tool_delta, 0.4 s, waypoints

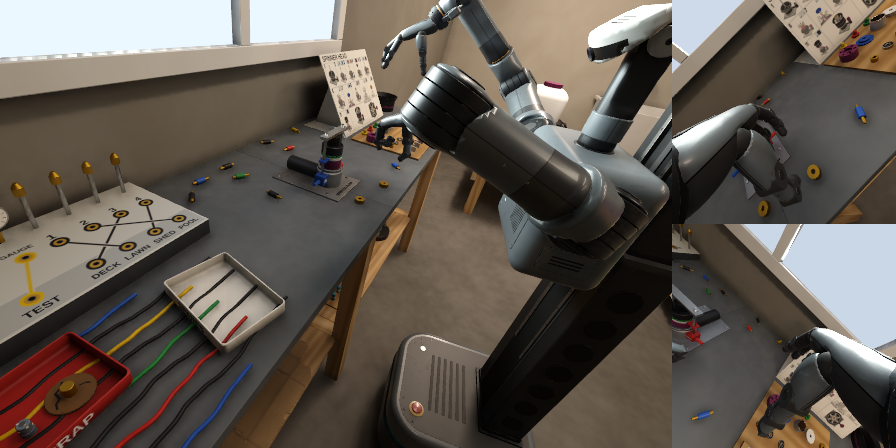R 226 147 1073, 0 100 0, -95 0 31, 96, tips 17 -13 122, 29 106 123, 6 107 125, -18 107 121. L 194 337 864, -2 100 2, 77 3 -64, 40, tips 17 -8 118, 27 -85 119, 6 -44 75, -13 -40 67. Base. Camera 442, 8 57 82, 99 -13 0

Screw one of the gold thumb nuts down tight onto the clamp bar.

R500500500t500500500 L506508555500500507501t500500500i500500500m500500499r500499500 B500500500
